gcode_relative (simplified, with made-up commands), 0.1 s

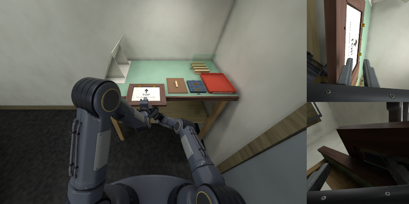R 634 83 811, 21 76 62, 25 -65 71, 109. L 587 53 916, 97 -1 -22, 22 0 97, 19. Base. Head 0 46. Camera 54 0 1452, 69 0 -72, 0 -100 0

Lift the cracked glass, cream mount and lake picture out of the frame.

T1 G91 G1 X0.8 Y-0.1 Z4.8 A0.0 B0.0 C0.0 S109.6
